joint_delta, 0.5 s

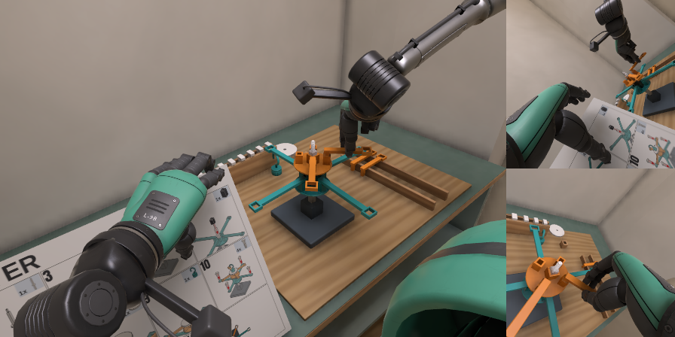R joints 126 26 -110 120 78 -101 131, 439 -87 210, 8 -7 -99, 72 -69 10, 6, tips 15 36 124, 23 57 125, 7 57 125, -10 43 56, -22 41 51. L joints -5 40 37 134 101 -67 -46, 405 251 266, 54 -39 -74, -34 70 -62, 96, tips 15 12 123, 21 -106 124, 4 -106 125, -13 -107 122, -28 -104 102. Torso joints 254. Base. Camera 75 360 565, 70 -43 -57, -57 -82 -9

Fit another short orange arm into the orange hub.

R493497496500493503506494t503526489i498487495m498488494r500500500l501499501 B500500500
